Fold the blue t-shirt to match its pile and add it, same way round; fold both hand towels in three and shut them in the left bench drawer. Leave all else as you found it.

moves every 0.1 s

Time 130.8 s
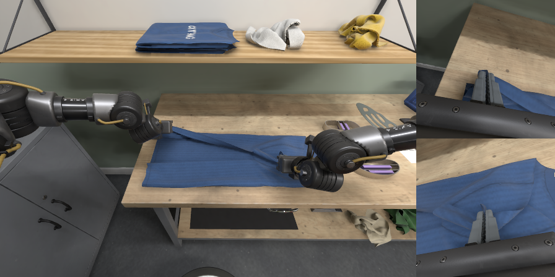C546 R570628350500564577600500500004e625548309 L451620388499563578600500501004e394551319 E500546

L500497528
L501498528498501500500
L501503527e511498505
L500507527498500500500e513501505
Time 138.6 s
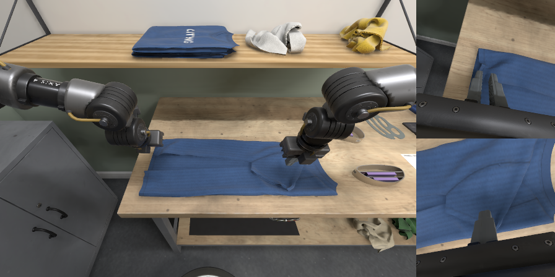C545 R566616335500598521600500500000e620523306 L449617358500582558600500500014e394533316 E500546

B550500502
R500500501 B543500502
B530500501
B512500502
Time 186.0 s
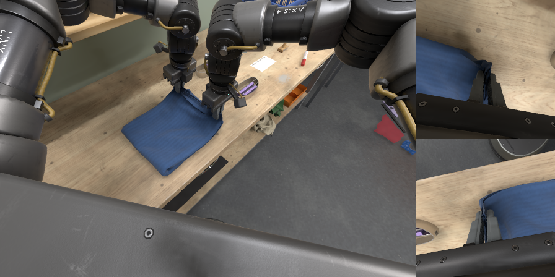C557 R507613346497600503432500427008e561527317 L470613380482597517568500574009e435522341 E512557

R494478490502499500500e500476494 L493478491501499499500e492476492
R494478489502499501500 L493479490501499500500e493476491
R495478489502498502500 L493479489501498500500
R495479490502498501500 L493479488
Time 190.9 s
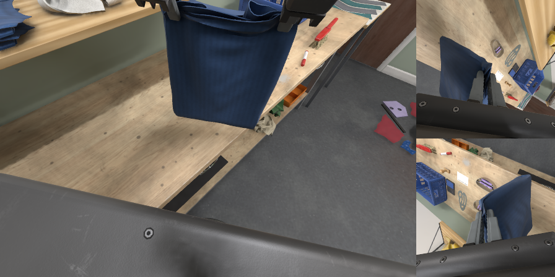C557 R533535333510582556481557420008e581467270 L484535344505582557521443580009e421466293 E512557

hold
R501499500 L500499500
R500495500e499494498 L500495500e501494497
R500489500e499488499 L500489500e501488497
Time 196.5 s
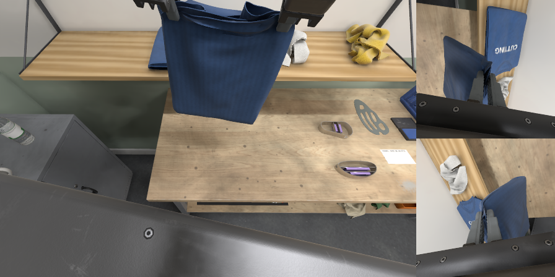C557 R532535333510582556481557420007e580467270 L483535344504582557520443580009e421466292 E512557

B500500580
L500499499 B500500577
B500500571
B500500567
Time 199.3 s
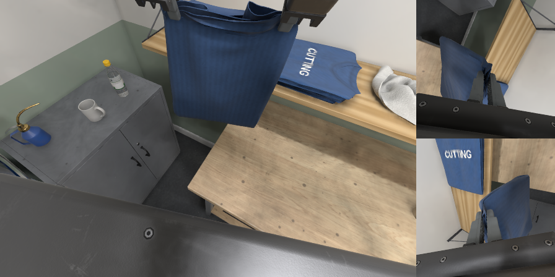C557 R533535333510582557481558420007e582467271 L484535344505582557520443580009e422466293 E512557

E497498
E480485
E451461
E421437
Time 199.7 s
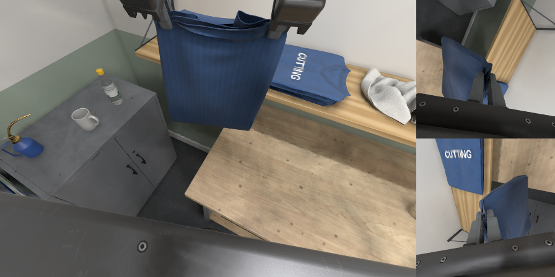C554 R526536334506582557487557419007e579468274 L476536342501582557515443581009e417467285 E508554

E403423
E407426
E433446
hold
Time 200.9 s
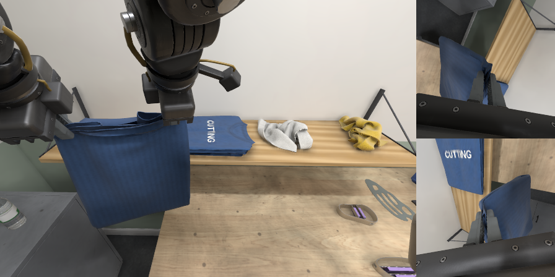C534 R481543331482582555522557421007e553475300 L433543318477582552479443580009e403474242 E483534

R500500500 L500500500
hold
hold
hold
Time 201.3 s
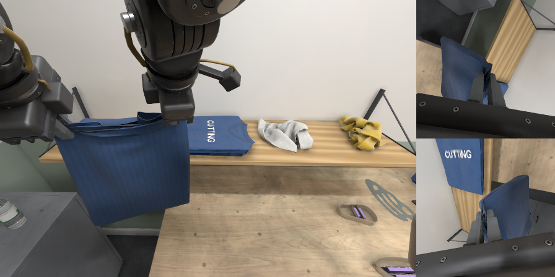C534 R481543331482582555522557421007e554475300 L433543318477582552479443580009e403474242 E483534

hold
hold
hold
hold
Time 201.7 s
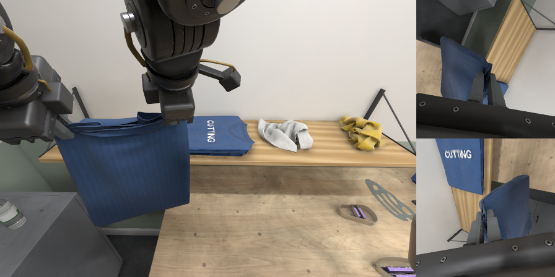C534 R481543331482582555522557421007e553475300 L433543318477582552479443580009e403474242 E483534

hold
hold
hold
hold
hold
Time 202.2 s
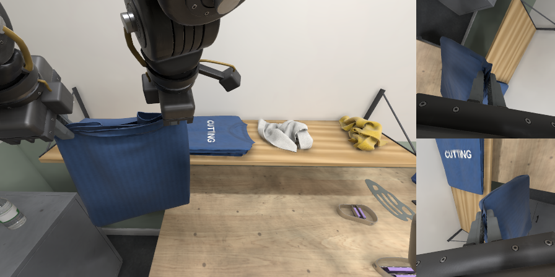C534 R481543331482582555522557421007e553475300 L433543318477582552479443580009e403474242 E483534

hold
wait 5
R497495504502498499500e499496493 L499495500501498498500
R494490510504496497500e497493486 L498490500501497495500
R491483515506494496500e493493486 L497483500502495492500
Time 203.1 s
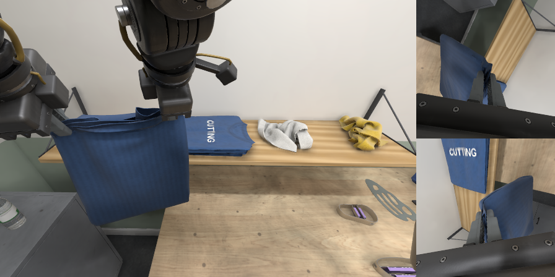C534 R479541334482580557526560424007e552474297 L432540318479582552475444579009e401474241 E483534

R487478519507492495500e492496490 L496479502503494491500
R486476522508491494500e490497493 L496477504503493490500
R487477524508491494500e490498494 L498478506503493489500
R488479525509491495500 L499478507503493489500
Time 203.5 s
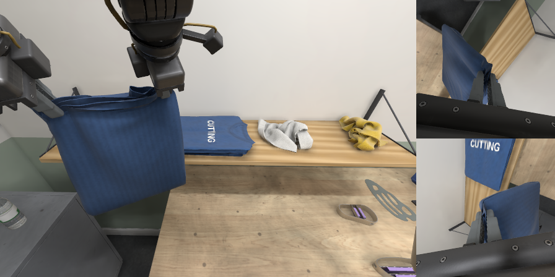C534 R474531344480575563540565435007e549472294 L431531320486583554459445573009e398474238 E483534

R488480525509491495500 L500479508503494490500
R489481524508491495500e491504504 L500481508503494490500
R489482525509491495500 L500483508503493489500
R489486525509491494500 L500485509503493489500
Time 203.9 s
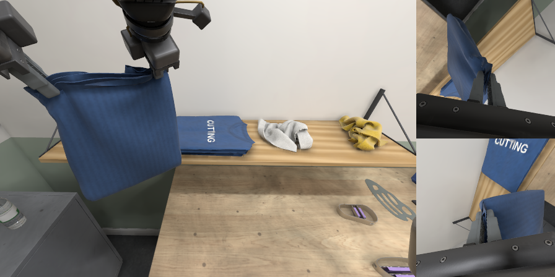C534 R468523354477569569553568449007e545473295 L431524323493582557445450566009e396475237 E483534

R490488526509491494500 L501487510503493489500
R491491527508491495500 L501491510503493490500
R492493527508491495500 L501493511503493490500
R493496527508492497500 L502496511501493490500
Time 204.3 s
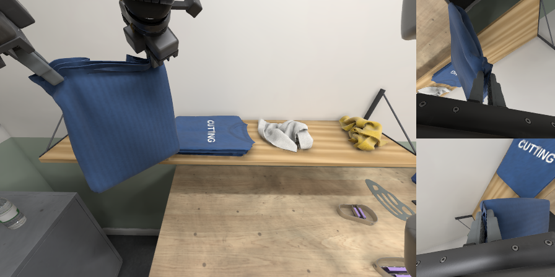C534 R464520365473563573564568464007e543475297 L431520328499580559432456559009e394477239 E483534

R492498527507492500500 L502498511499492490500
R493499528506492502500e507507515 L503499512497492490500
R494499528505492502500 L504499514497492490500
R494499529505491502500 L505498516497492490500
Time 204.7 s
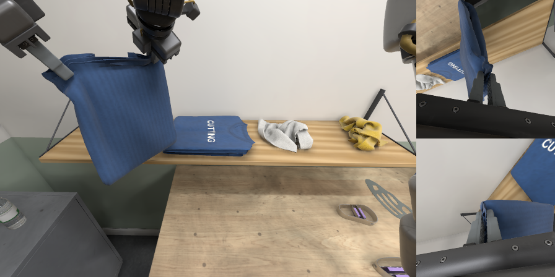C534 R461520376463557574566572477007e544479303 L432520333504582557420469551009e394478244 E483534

R493499529505491502500 L505499517497492489500
R493499530506492502500 L506499518497492489500
R493499530506492502500 L506499519497492490500
R493499530506492502500 L507498521497492490500
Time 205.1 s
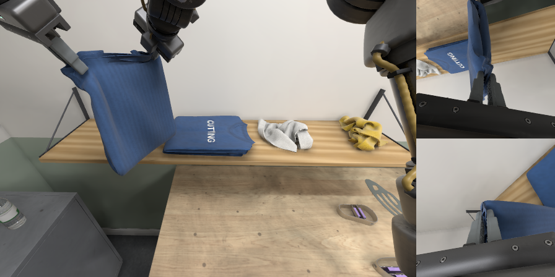C534 R457519388453550572566574491007e547484311 L435520341511584553411484543009e397480251 E483534

R494499531505492502500 L508498522497491490500e514503517
R494499531505491502500 L510499523497491490500e515503518
R495499532505491502500 L510498525498492490500
R496499532506492502500 L511498526498492490500
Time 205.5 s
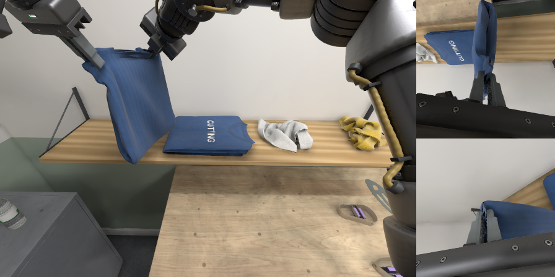C534 R454519401443545569565576504007e547491319 L438519352517584552405499532009e403482259 E483534

R495499533506492502500e497517516 L511499527497492490500
R495499532505492502500 L511499529497492490500
R495499532505492502500 L512499530497492489500
R496500533506492502500 L513499531497492489500
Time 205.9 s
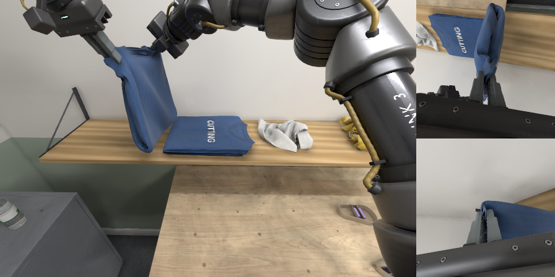C534 R452519414434539565562577517007e545499326 L443519364523583550403515521009e412486270 E483534

R497500534506491502500 L514499532497492490500
R497500535505491502500 L514499534497491490500
R497499534505492502500 L515499534498491490500
R498500528505494502500 L513498529499493492500
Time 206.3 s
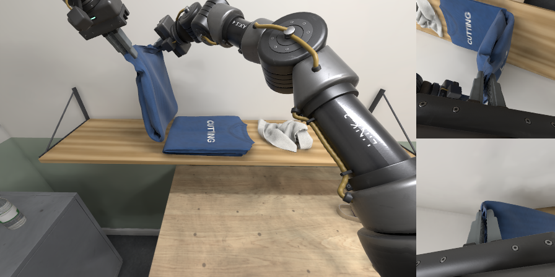C534 R450519428426533558557577530007e535512332 L448519378529582549405529508009e429493282 E483534

R498500520504496501500 L509498520499496494500
R498498509 L504498509
R497497500502499500500
hold
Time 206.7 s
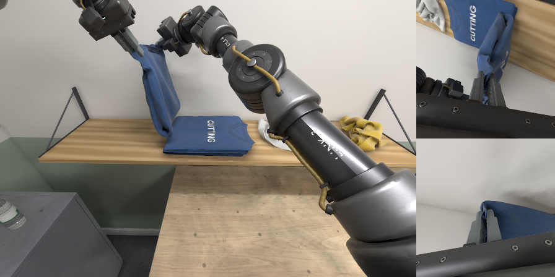C534 R450519431424531556556576534007e525523333 L450519382531581549406532506009e437498287 E483534

L502497497
L503498499500499500500
hold
L500500501
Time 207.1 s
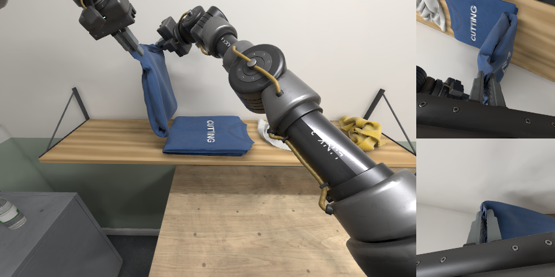C534 R450519432424531557556576534007e524523333 L450519382530581550405532505009e436498287 E483534

hold
hold
hold
hold
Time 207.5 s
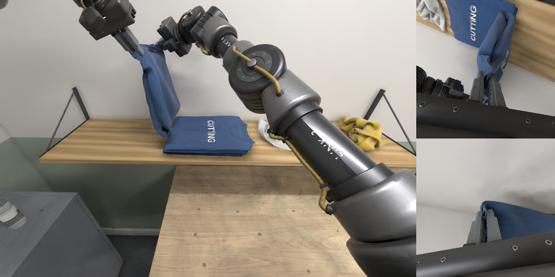C534 R450519432424531557556576534007e525523333 L450519382531581550406532505009e437498287 E483534

hold
hold
hold
hold
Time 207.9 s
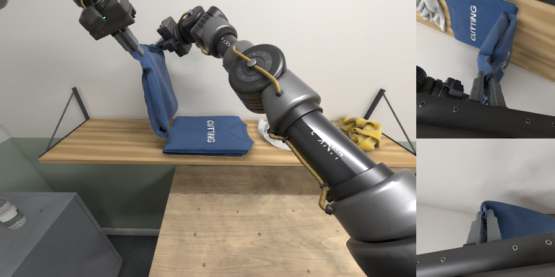C534 R450519432424531557556576534007e524523333 L450519382530581550405532505009e437498287 E483534

hold
hold
hold
hold
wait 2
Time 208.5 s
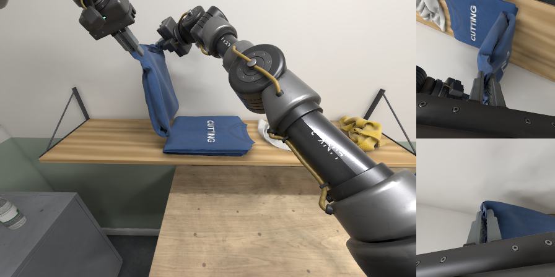C534 R450519432424531557556576534007e524523333 L450519382530581550405532505009e437498287 E483534

hold
hold
hold
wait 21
R494503500502500500500e497503499 L494503498
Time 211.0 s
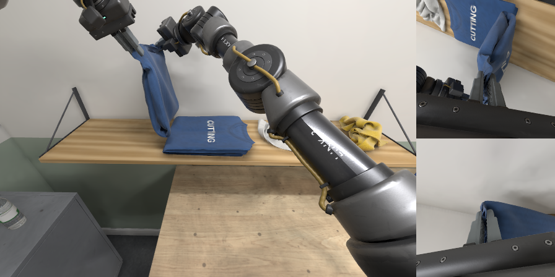C534 R450519432424531557556576534007e525523333 L450519382530581550405532505009e437498287 E483534

R488507499504500501500e495504499 L488507498501500500500
R485512499506500501500e494505499 L485511499501500501500
R486515499507500500500e504504503 L485514498501500501500
R493515500504500499500e516502508 L492514498
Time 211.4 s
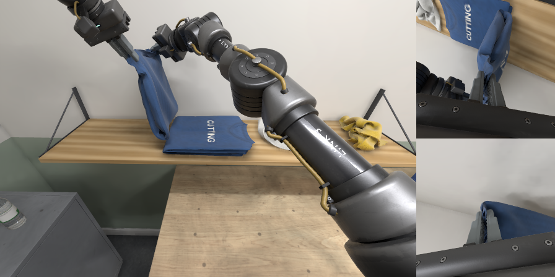C534 R445523431423526558555574539007e524525334 L445523382530581551405531506009e431498287 E483534

R504514500500500499500e522500509 L503514499
R516513501496501500500e525499509 L516514500499500500500
R525511501494501500500e528497508 L525512500499500499500
R528511501494501498500e529494506 L528511500
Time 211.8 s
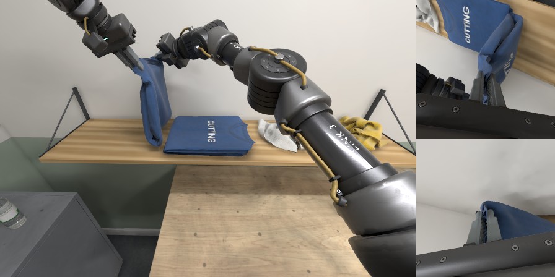C534 R449529432424529558556575536007e534525337 L449529382530581550405532506009e428499287 E483534

R527510500497502495500e527492504 L526510500
R524510499499503493500 L523509499501500500500
R522509499500503492500 L522508498502499500500
R522508499500503492500 L522507498502499500500
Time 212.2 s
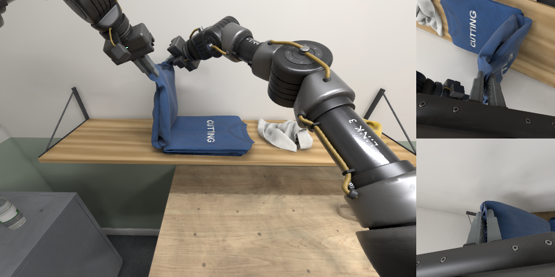C534 R459533432429537560563571531007e544521339 L460533382529581551405531506009e428501289 E483534

R523509499500503492500 L523508498
R524510500499503493500 L523510499501500501500
R524511500499503494500 L523512500502500501500
R523514500499503494500 L522514499
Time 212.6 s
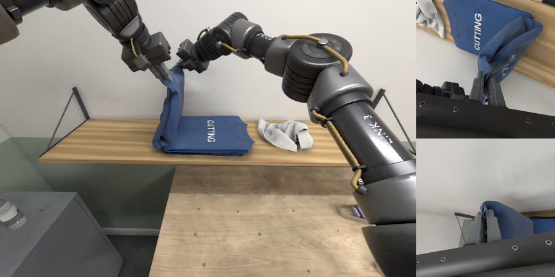C534 R469537432435544562571564528007e551519339 L469538382528580553405530506009e428503290 E483534

R520515500499502493500 L520514499501500500500
R519515500499502493500 L519514499501500500500
R519515500499502494500 L520515499502499501500
R520516500499502494500 L520515499
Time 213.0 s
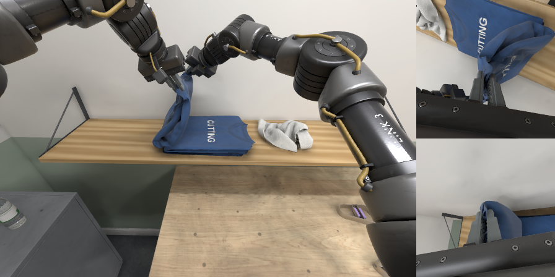C534 R477544432441551563577558525007e558518339 L478544382527579555404529506009e430506292 E483534

R520516500499502494500 L521515499
R521516500499502494500 L520516499501500500500
R519516500499502494500 L519516499502500501500e505504503
R518517500499502494500 L518516499
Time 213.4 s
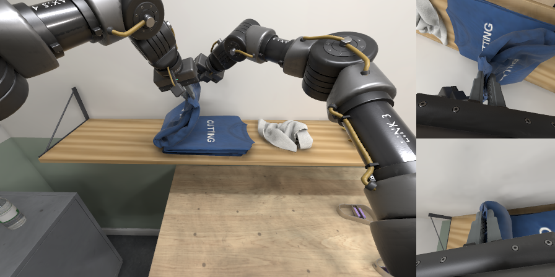C534 R485551432447556564583552522007e562518339 L486551382526579556404527506009e432509294 E483534

R518517499498502494500 L518516499
R518517499498502495500 L518516499501499500500
R518517500498502495500 L518517499
R517517500499502495500 L516515499501500501500
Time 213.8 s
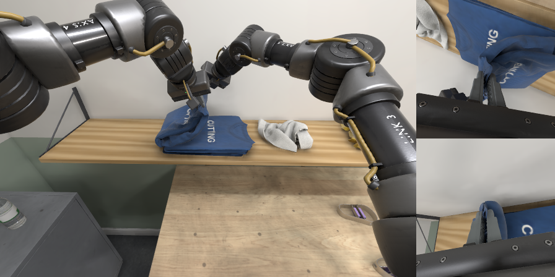C534 R493558432454561564587546519007e566519339 L493558382525578557404527506009e436512296 E483534

R512512500499501496500 L513512499501500501500
R506507500 L507507499
R502502500500501499500 L502502499
hold
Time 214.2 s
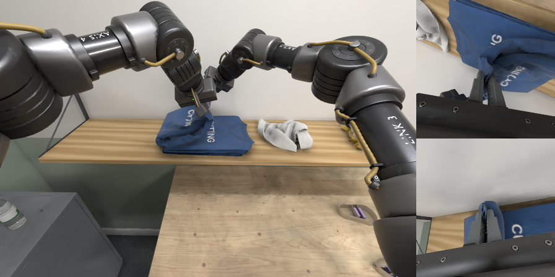C534 R497562432456564564588543517007e567520339 L497562382524578558403525506009e438514297 E483534

hold
hold
R501500500
R499500500 L499499499 B500500499
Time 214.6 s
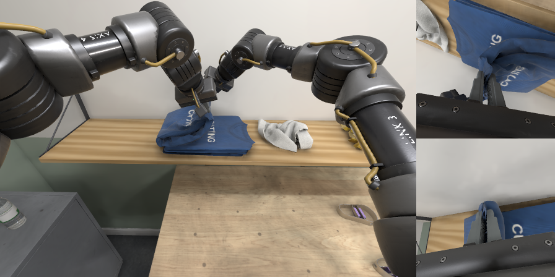C534 R497562432457564564589543517007e567520339 L497562382524578558404526506009e438514297 E483534

R497500500500499500500 L497499499 B500500496
R494500500 L495499499 B500500493
R493499500 L494500499500499500500 B500500489
R490499499501499499500 L493500499500498500500 B500500486
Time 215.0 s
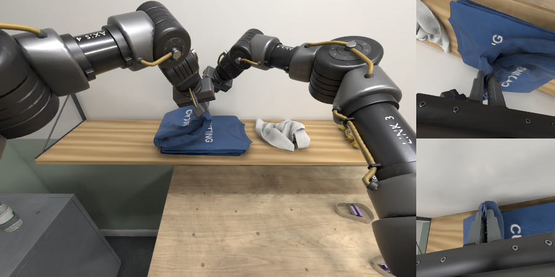C534 R495562432456564563588543518007e565520340 L495562382524578558403525506009e437514297 E483534

R487500499501498499500 L491499499500498500500 B500500483
R484500499500498500500 L488499498500497500500 B500500481
R479499499500498500500 L484499498500497500500 B500500479
R475499498500497500500 L480500498500497500500 B500500478
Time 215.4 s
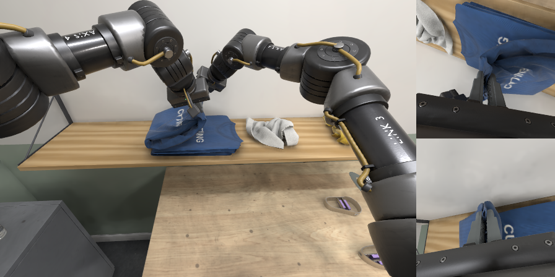C534 R488561431454564562588543521007e559520340 L490562382522578559403525502009e432514297 E483534

R471500498500496500500 L478499497500496499500 B500500477
R470500497500496500500 L476499497501496499500 B500500477
R468500496501496500500 L477499496500496500500e481496496 B500500478
R469499496501496500500 L476500496500496500500e482495495 B500500479
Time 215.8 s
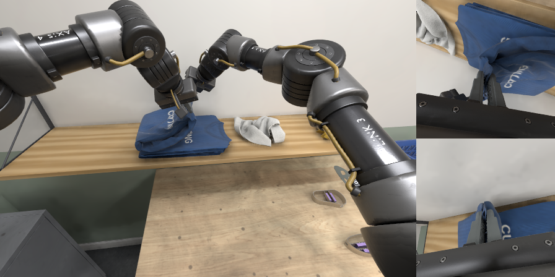C534 R476562430451564559587543526007e550522340 L481562381519578560403526497009e425514296 E483534

R470500496501496500500 L477499495500496500500 B500500480
R472500496500497500500 L478499495500496500500 B500500482
R472500496500497500500 L480499496500496500500 B500500486
R474499495501497500500 L480500496500496500500 B500500489
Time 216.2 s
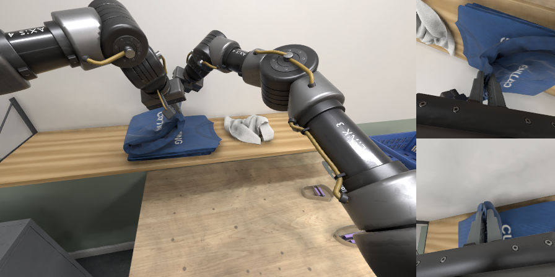C534 R464561428447564556585543531007e537524338 L472561379515578561404525491009e417513294 E483534

R478500496501497500500 L483500496500497500500 B500500492
R483500497 L487499496500498500500 B500500495
R487500497500498500500 L490499497500498500500
R489499497 L492499497
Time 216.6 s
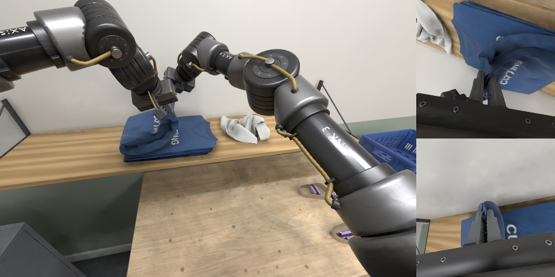C534 R456562426445564554584543534007e530526337 L466561378513578562404525488009e413513293 E483534

R492499498 L494499497
R495500499 L496500498500499500500
hold
R499500500
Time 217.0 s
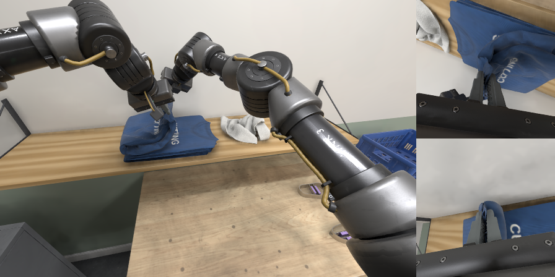C534 R454562426445564554584543534007e528526336 L464562377512578562404525487009e412513293 E483534

hold
R501499500
hold
hold
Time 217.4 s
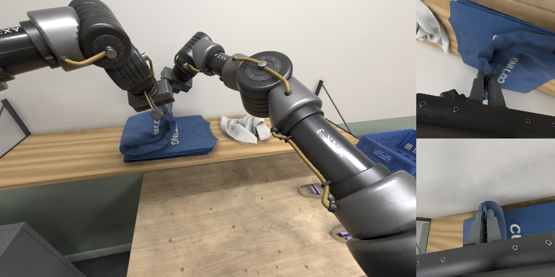C534 R454561426445564554583543534007e528526336 L464562377512578562404525487009e412513293 E483534

hold
R503503500500500499500 L503503500
R506507500500500498500 L506507500
R510511501499501497500 L510511500501499501500
